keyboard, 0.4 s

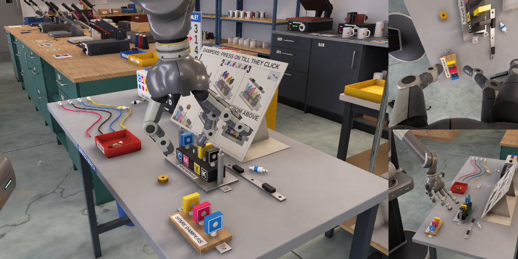R -23 279 633, 8 99 10, 96 -11 27, 47, tips 0 -36 176, 30 124 157, 0 34 178, -30 122 160. Camera 1332, -1 37 93, 100 2 0

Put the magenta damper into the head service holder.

> d27 f17 s40 k4 q14 j1
